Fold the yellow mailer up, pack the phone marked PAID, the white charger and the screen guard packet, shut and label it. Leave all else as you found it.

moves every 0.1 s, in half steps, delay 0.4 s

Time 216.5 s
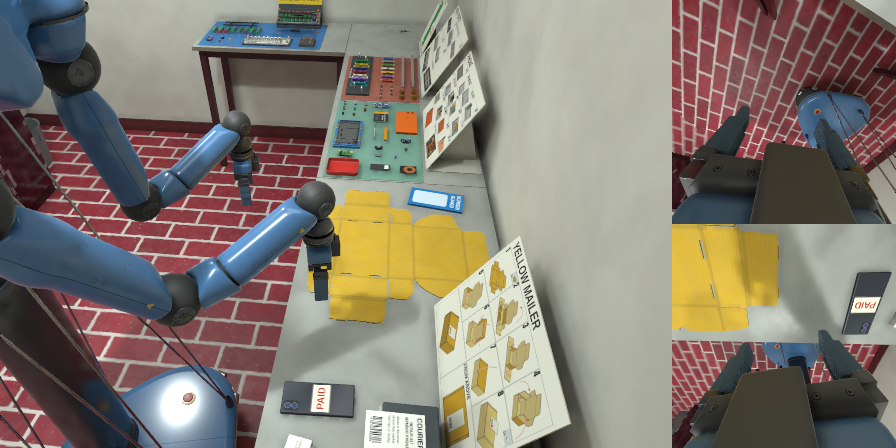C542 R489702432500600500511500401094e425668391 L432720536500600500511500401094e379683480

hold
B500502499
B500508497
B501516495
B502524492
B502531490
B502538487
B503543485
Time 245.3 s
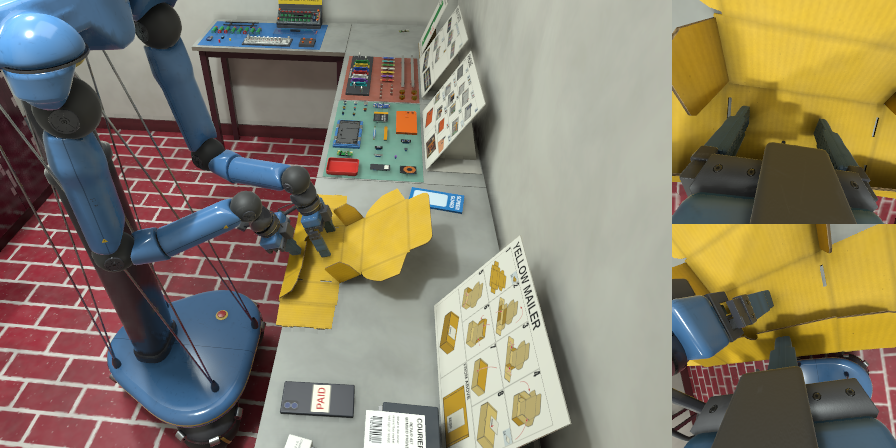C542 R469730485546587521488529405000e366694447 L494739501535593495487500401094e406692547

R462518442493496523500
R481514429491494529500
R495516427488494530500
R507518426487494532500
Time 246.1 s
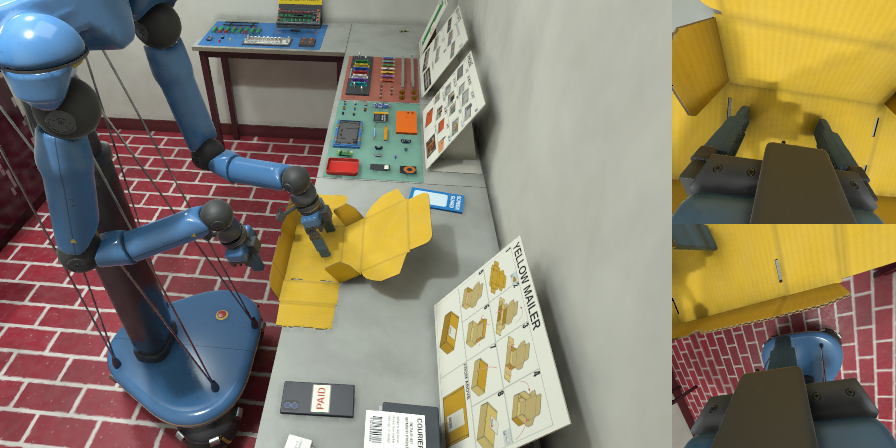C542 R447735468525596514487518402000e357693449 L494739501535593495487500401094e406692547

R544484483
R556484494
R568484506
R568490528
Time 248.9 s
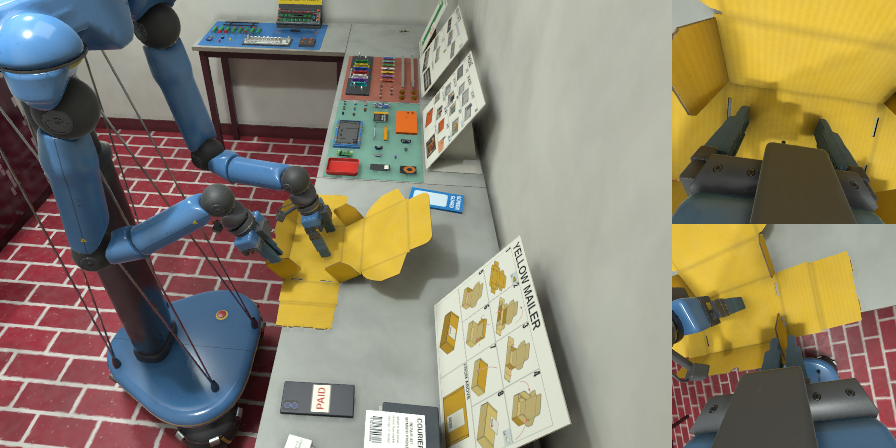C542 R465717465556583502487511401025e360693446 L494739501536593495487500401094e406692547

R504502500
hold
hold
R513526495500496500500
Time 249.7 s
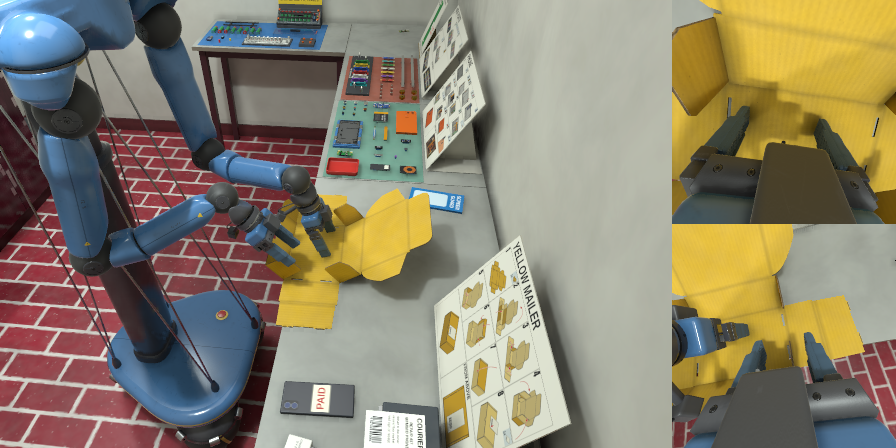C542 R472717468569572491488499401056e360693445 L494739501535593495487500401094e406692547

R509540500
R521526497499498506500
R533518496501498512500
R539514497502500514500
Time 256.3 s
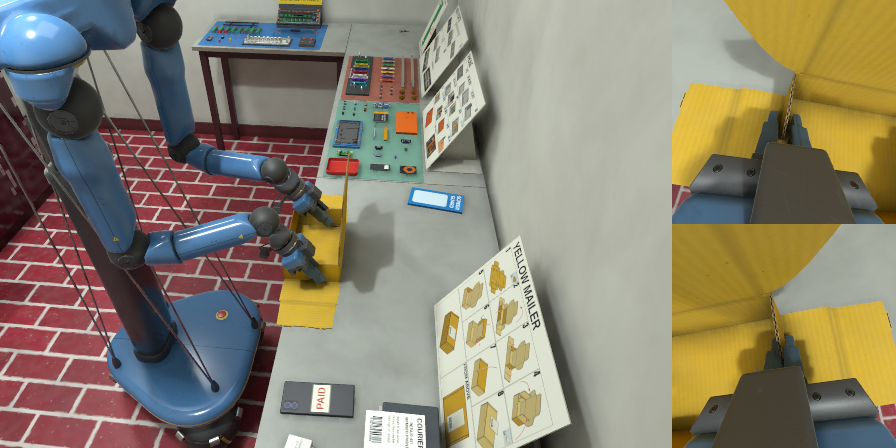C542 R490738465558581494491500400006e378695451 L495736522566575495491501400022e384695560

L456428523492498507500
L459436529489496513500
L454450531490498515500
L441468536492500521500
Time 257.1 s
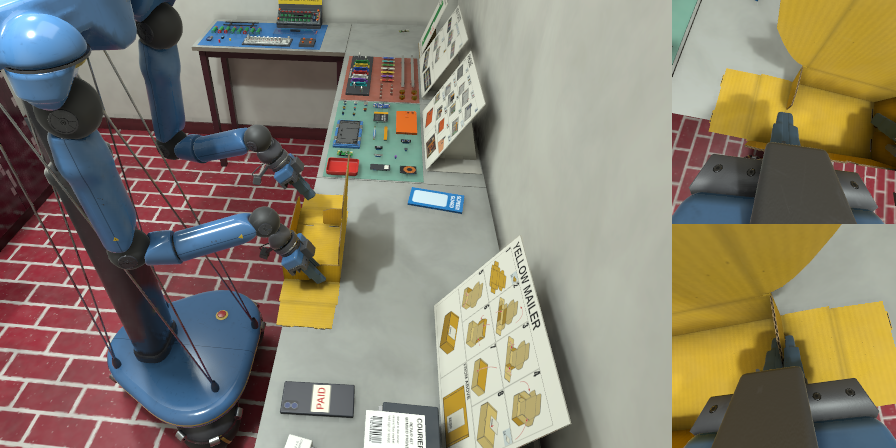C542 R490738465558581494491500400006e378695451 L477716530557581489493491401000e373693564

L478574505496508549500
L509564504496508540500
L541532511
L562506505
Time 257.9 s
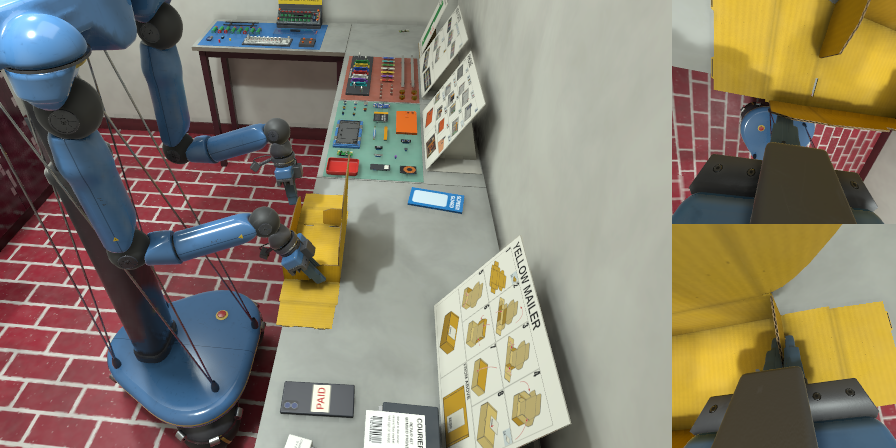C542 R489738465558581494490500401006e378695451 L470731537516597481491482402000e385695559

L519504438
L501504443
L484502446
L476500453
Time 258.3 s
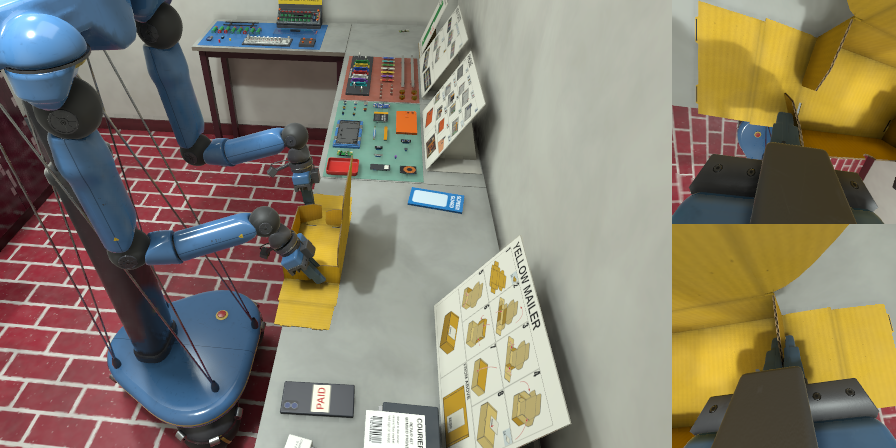C542 R489738465558581493489499401006e378695451 L481732527515597481492483402000e397695556

L470500466
L471500477
L476502486
L484502492
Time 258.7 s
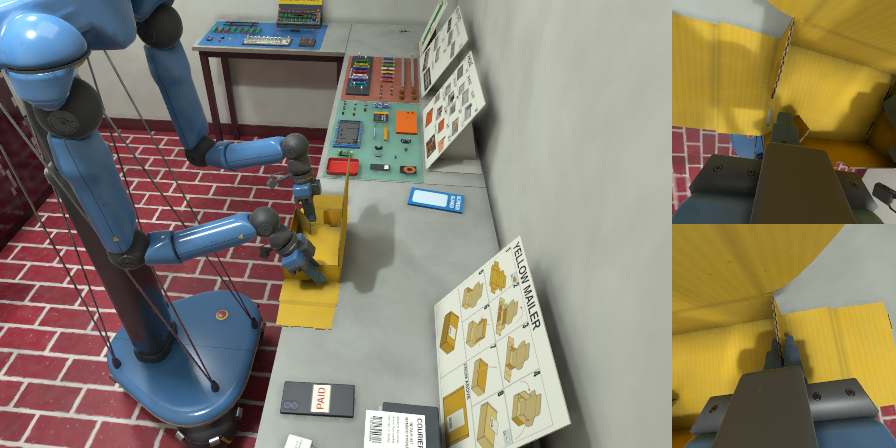C542 R490738465558581494491500400006e378695451 L479732516516597482492483402000e398694554

L491500496
L510496507
L536492526
L545476549495498496500
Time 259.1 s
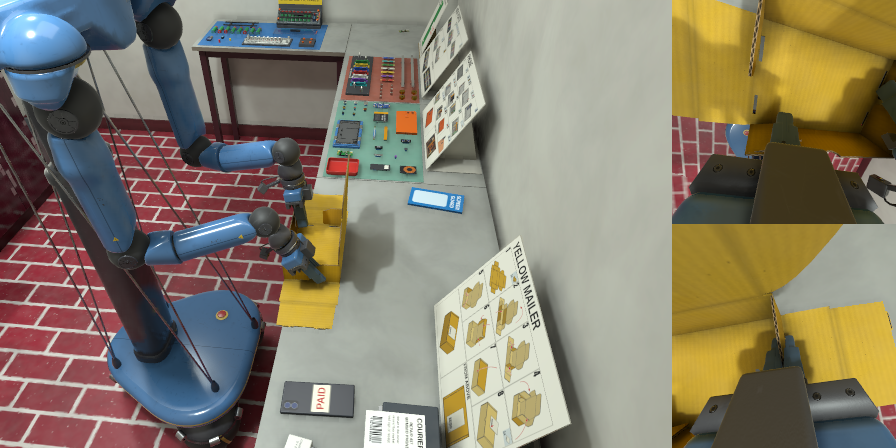C542 R489738466558581495491500400006e378695451 L474732512516597481492483402000e395695555

L535456566488496488500
L515450570485494480500
L496456563492494472500
L487470545499496475500
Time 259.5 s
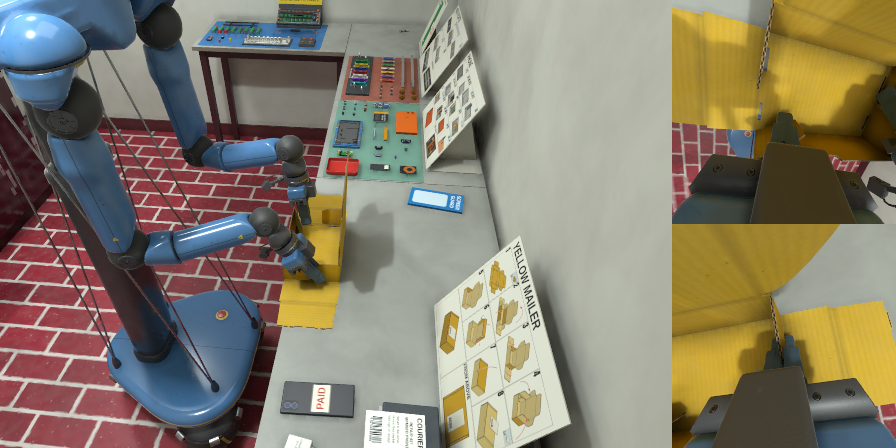C542 R489738465558581495491500400006e378695451 L480730517517596480492481402000e397694555

L492486521502498487500
L499496506500498496500
hold
hold
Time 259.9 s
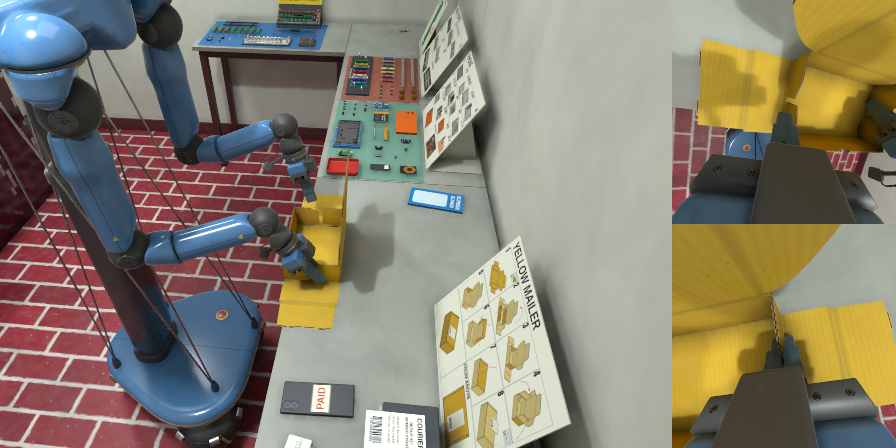C542 R489738465558581495491500400006e378695451 L480721531534590474491476403000e386695558

hold
L535474492511496472500
L569448486521492442500
L582440486525492434500
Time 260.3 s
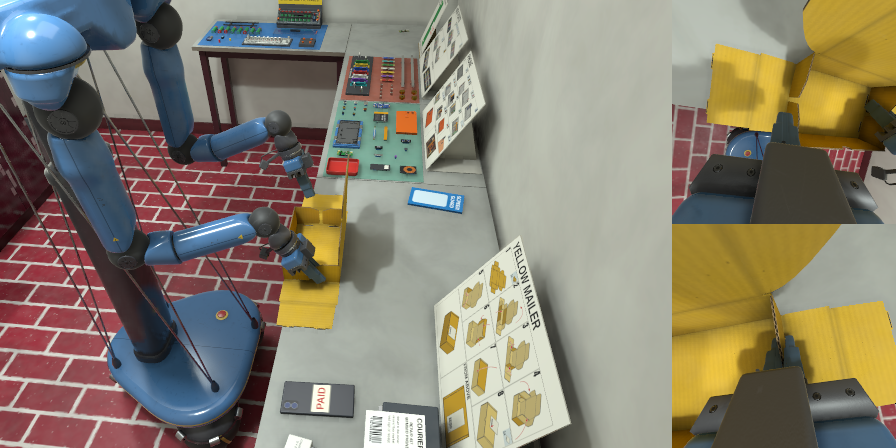C542 R489738465558581495491500400006e377695451 L480720532536590475492476403000e385695559

L582446491522494440500
L565466498515498460500
L542488505
L532496507
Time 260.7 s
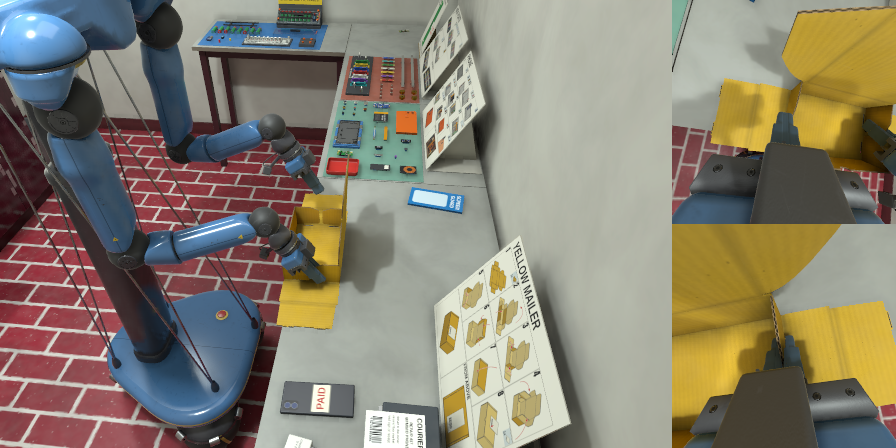C542 R489738465558581494491500400006e378695451 L492712530564576488491492401000e383695560

L531498508
L531500508
L526500506
L498500499
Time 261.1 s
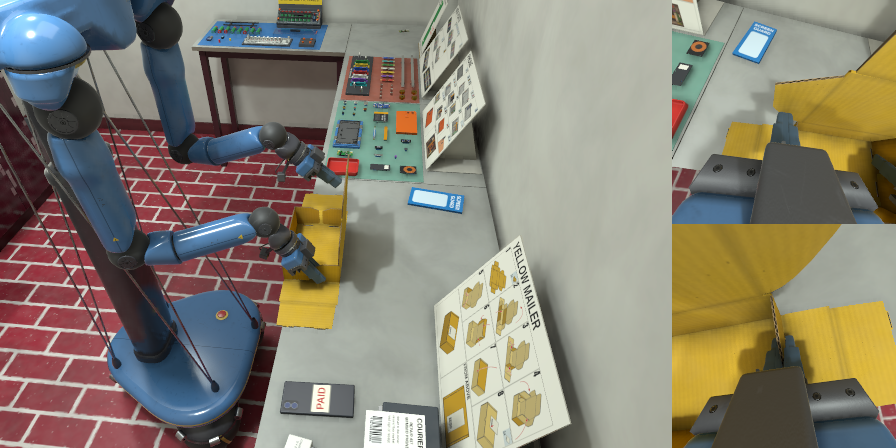C542 R489738465558581495491500400006e377695451 L503707530576564493491500400000e386695559

L469500492
L454500489
L453502495501500498540
L445516531508498497540
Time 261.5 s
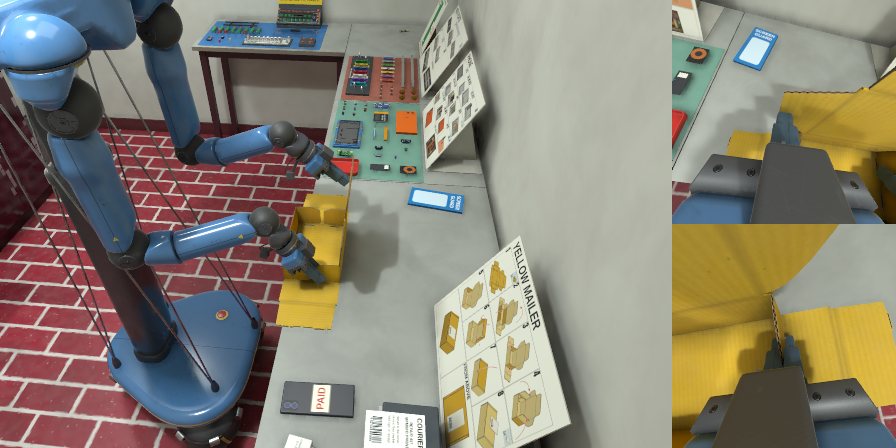C542 R489738465558581494490500400006e377695451 L507707531576564493491500400000e389695558

L436530569517494497540
L433536588521494497540
L432538591521494497540
L432538591522492500540
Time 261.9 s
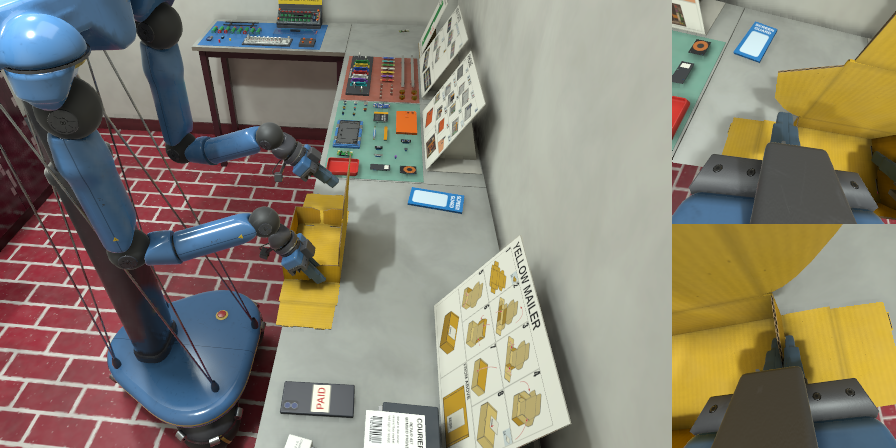C542 R489738465558581494490500400006e378695451 L496709533577564495492503400000e379694562

L433540588524492501540
L440548578525492503540
L449560564523496507536
L470582539522504509500
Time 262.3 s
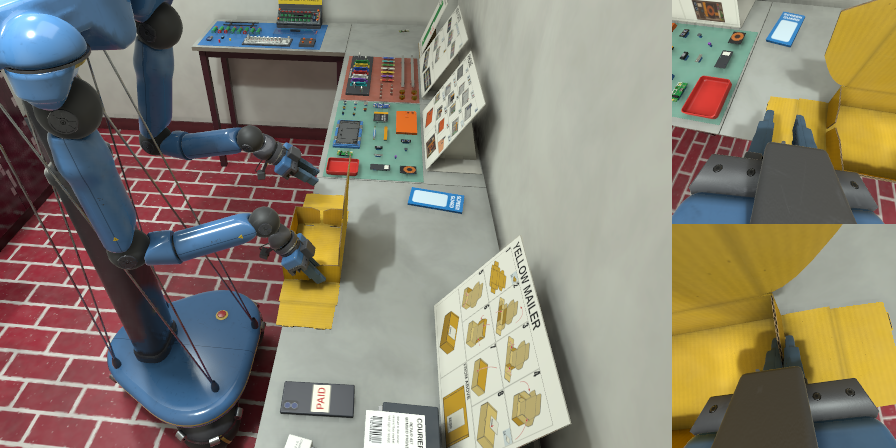C542 R489738465558581494491500400006e378695451 L480717552578562509497519402044e358689566

L490598517521510512500
L512576508514508509500
L527542509
L533524509
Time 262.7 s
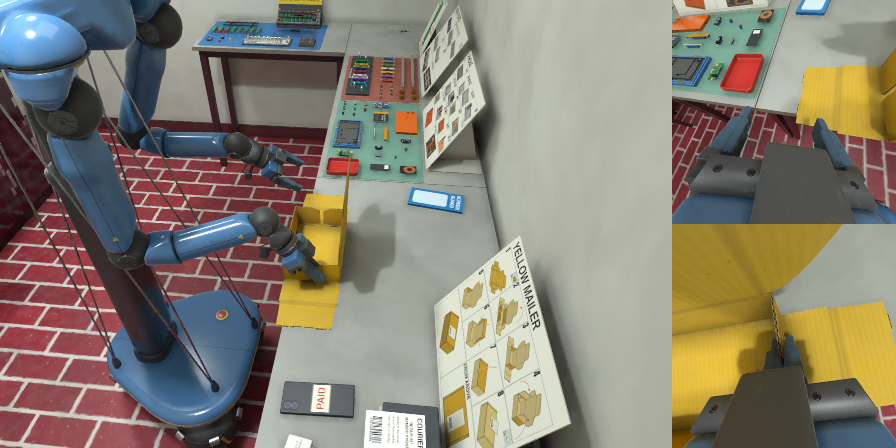C542 R489738465558581494491500400006e378695451 L469730566575563521497536407094e347685564

L530518508
L518492504
L507460499
L507442490
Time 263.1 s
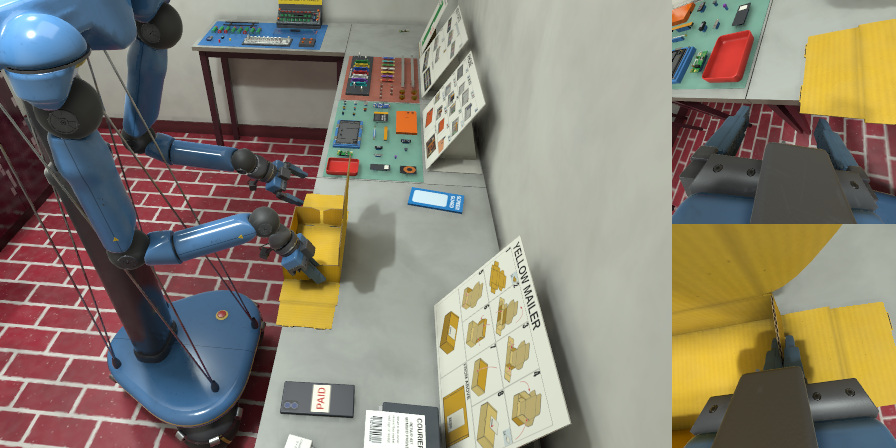C542 R489738465558581494491500400006e378695451 L474743568573564522492541409094e353688561

L512434479
L514430467
L509430453
L504438446
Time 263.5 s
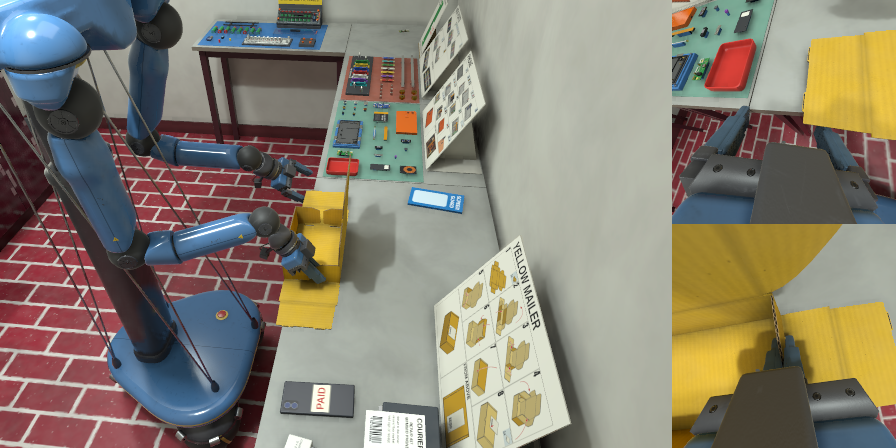C542 R489738465558581494490500400006e378695451 L477736567573565522492541409094e355688561

L500456453
L502490487
L505524527
L505552567496498503500
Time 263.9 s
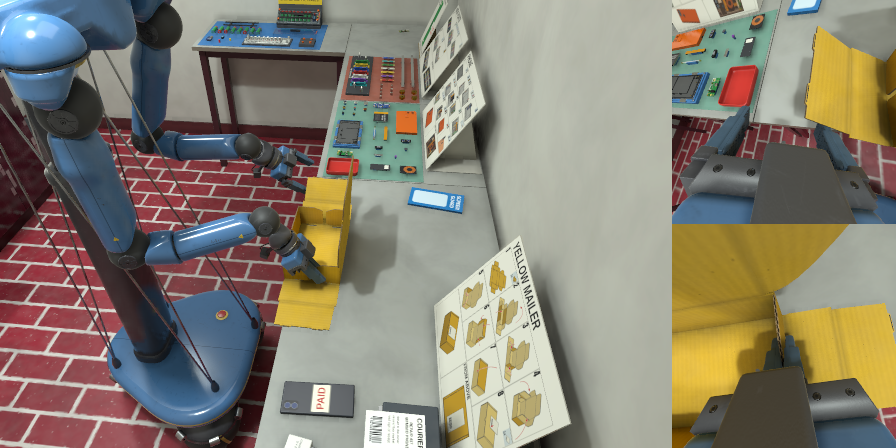C542 R490738465558581493489499401006e378695451 L478722559573565522492541409094e358689566

L505560591494496508500
L507540592486492520500
L511512574477490529500
L513496546474492527500
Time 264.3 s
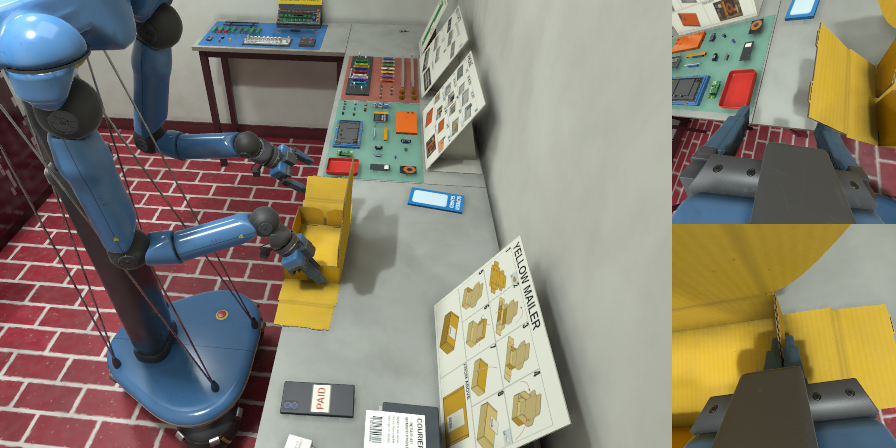C542 R490738465558581494489500401006e378695451 L479725563572566522491540409094e357689563

L513494524476494522500
L506496510484498515500
L503498504
hold
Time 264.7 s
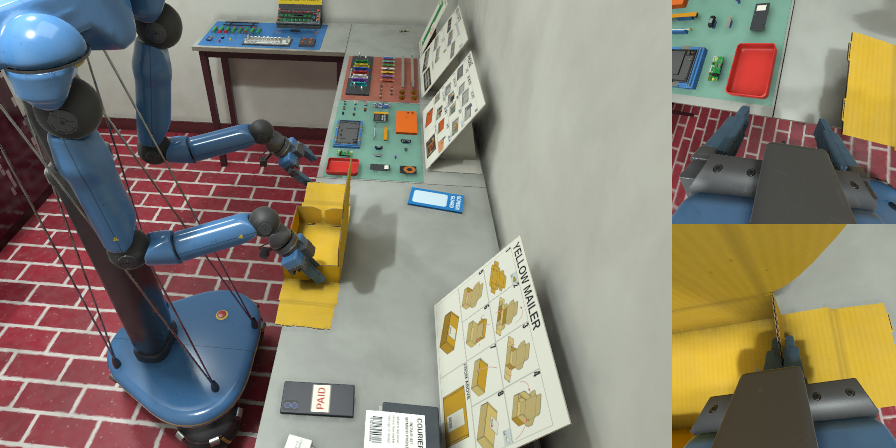C542 R489738465558581494490499400006e378695451 L481730579559579514491524403094e368693554

hold
L537498491498500499500
L574500485496502498500
L588502483495504497500
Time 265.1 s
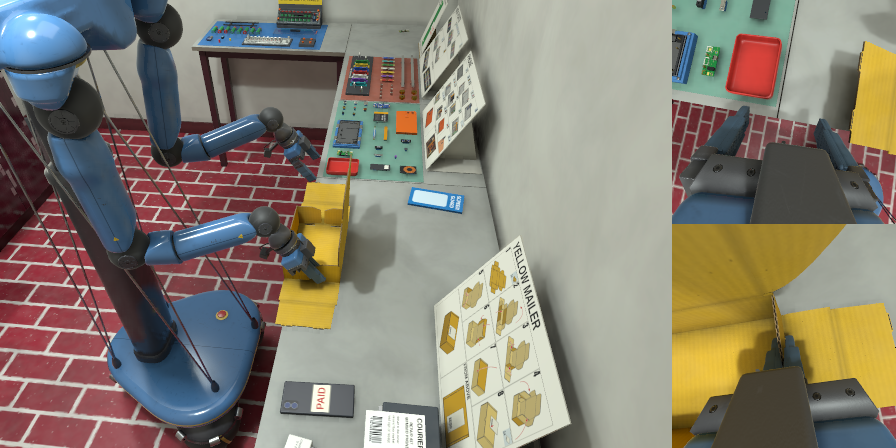C542 R489738465558581494490499400006e378695451 L481730581554584509491516402094e374694554

L583502480
L556506476497502501500
L525510472498500504500
L505498471496500503500
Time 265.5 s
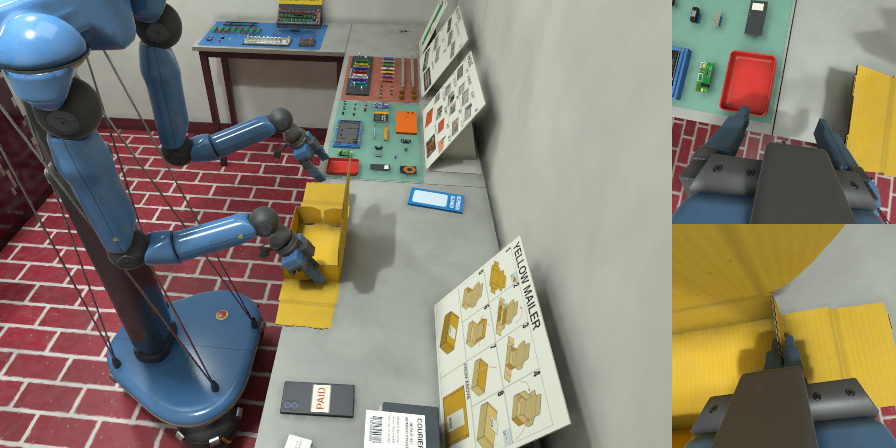C542 R489738465558581494490499400006e378695451 L494730578555583506490514402094e385695557

L499482471491500500500
L497470470487500498500
L496466467487500500500
L494474457486502502500
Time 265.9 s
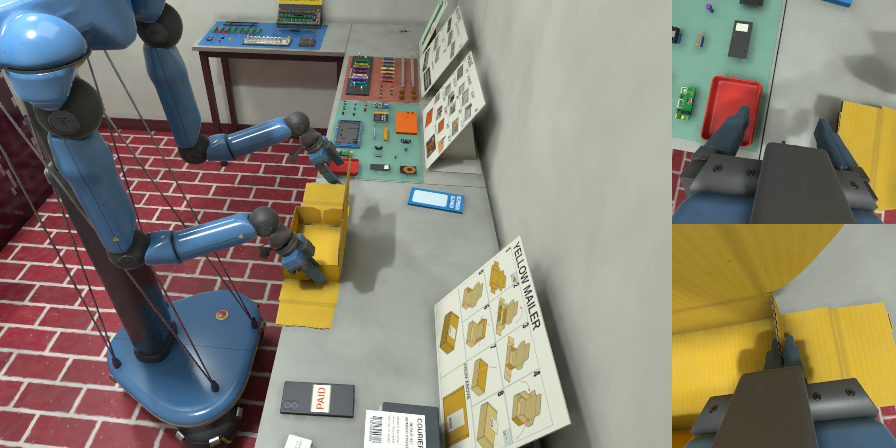C542 R489738465558581494490499400006e378695451 L502731573554584504489512401094e393695559

L493482446490502502500
L490472424495502502500
L488454405
L487456394
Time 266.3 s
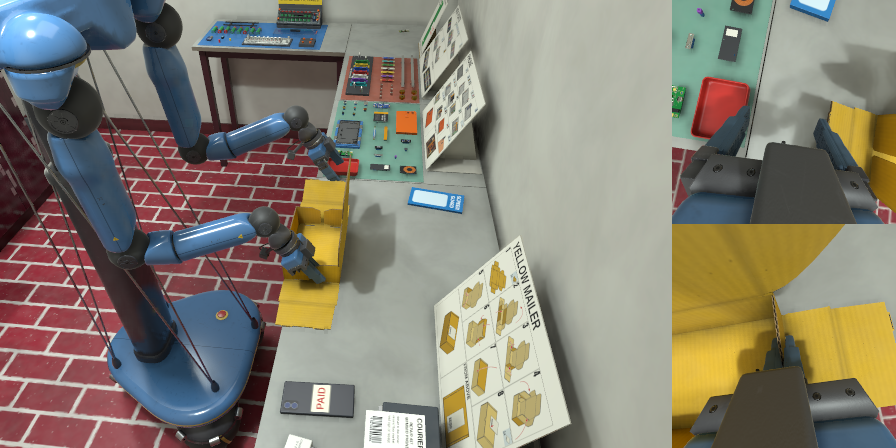C542 R489738465558581494490500400006e378695451 L501723566554584496490502401093e393695559

L488468392
L490484402500500500500
L490496415
L492512434
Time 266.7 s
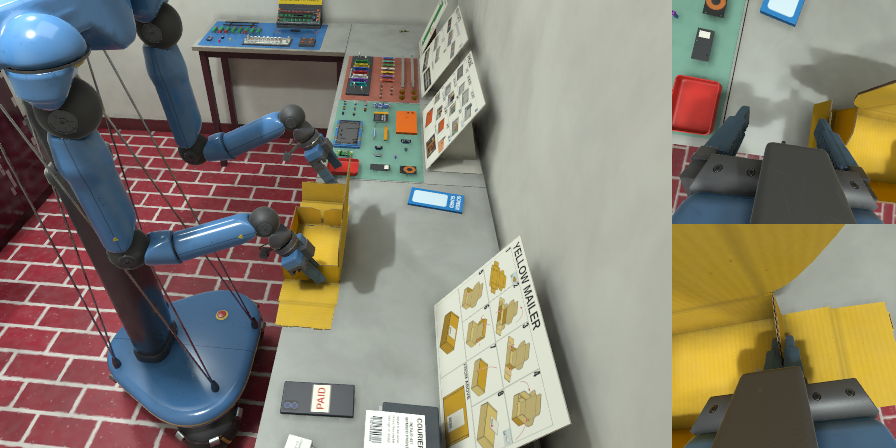C542 R489738465558581494490499400006e378695451 L499715547554584494489500401094e393695558

L494526448
L496536462
L498542472
L499548484
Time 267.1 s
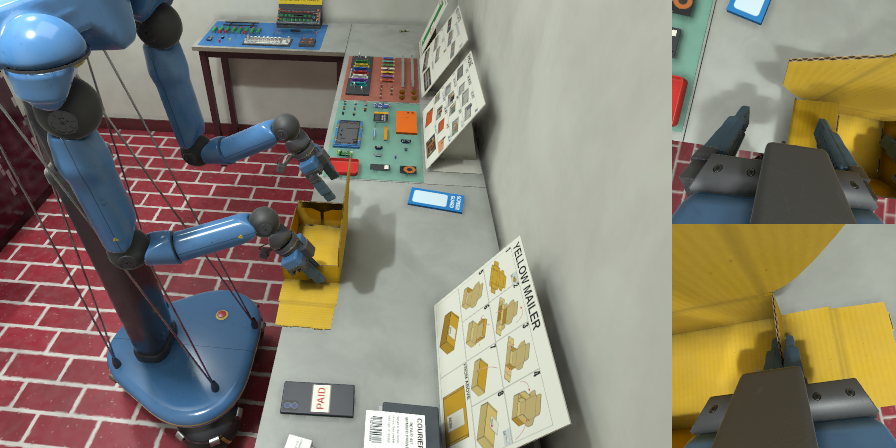C542 R489738465558581494490499400006e378695451 L497714529554584495490500401094e395695556

L499550493
L499550497
L501546498
L504540500
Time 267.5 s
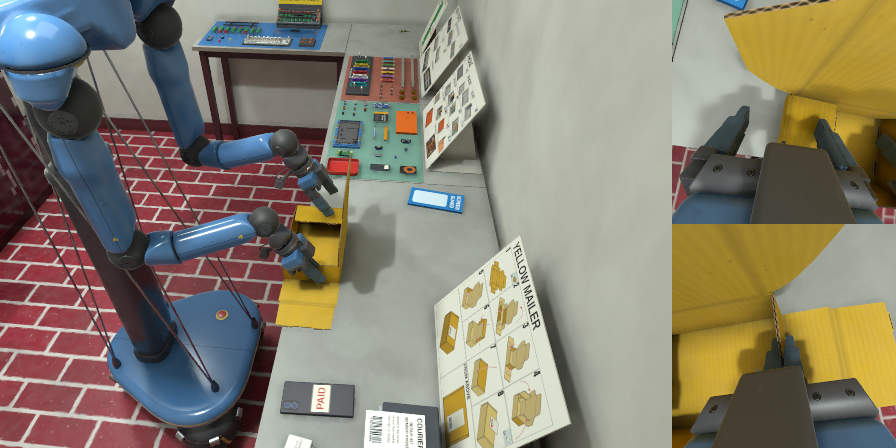C542 R489738465558581494490500400006e378695451 L496722522554584494490500401094e394695556

L508532502
L510518503508500493500
L509504504512500488460
L505500503511500492460
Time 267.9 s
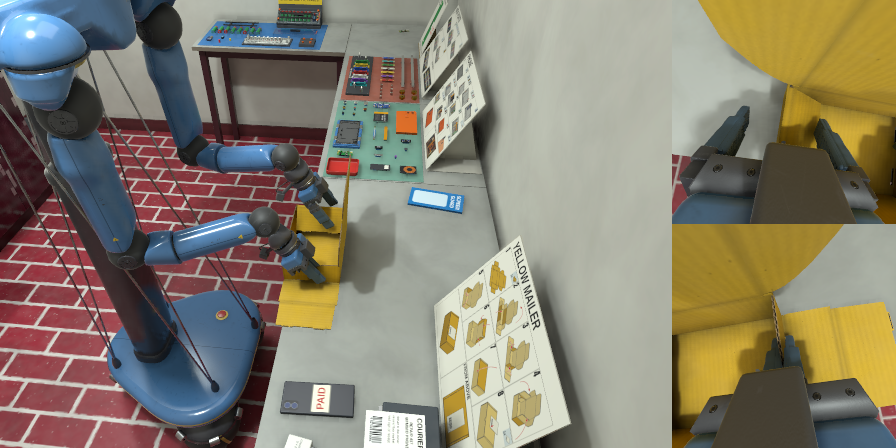C542 R489738465558581494490500400006e378695451 L496732521554584494489500401094e392695556

L504500502504500495460
L502500501
L501500503500500500460
L501500503502500501460
